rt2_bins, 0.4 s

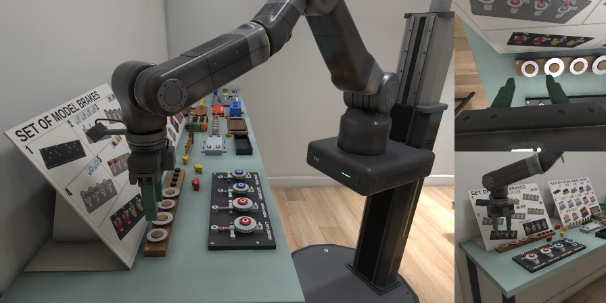R 739 114 95, 0 0 -100, -39 -92 0, 53. Base. Camera 825 612 405, -40 -83 -38, -90 43 0

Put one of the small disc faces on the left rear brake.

0 128 129 117 128 128 209 145 128 128 128
